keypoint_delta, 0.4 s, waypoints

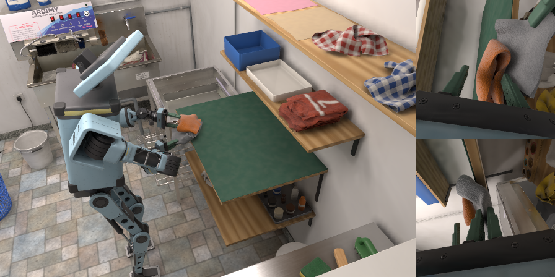R -242 1217 1454, 75 2 66, -1 100 -2, 8. L -230 1153 1559, 96 15 -22, -15 99 4, 62. Base. Camera 2092, -3 64 77, 100 5 0

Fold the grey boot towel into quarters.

R500500500500504500500495500 L515475497468549509504559501 B500500500
